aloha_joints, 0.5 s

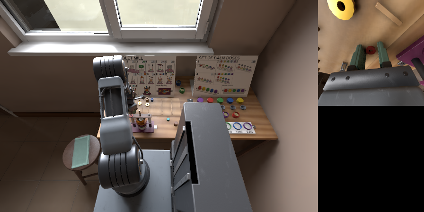R joints 79 56 102 0 22 59, 145 -430 750, 0 0 -100, -68 73 0, 31. Torso joints 529. Base. Head -89 54. Camera -59 93 1547, 1 -58 -81, -100 -2 0
[1.374, 0.980, 1.779, -0.008, 0.386, 1.024, 0.33, 0.529, 0.000, 0.000, 0.000, -1.550, 0.948]

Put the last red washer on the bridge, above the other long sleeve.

[1.374, 0.943, 1.799, -0.007, 0.403, 1.023, 0.11, 0.529, 0.000, 0.000, 0.000, -1.549, 0.948]
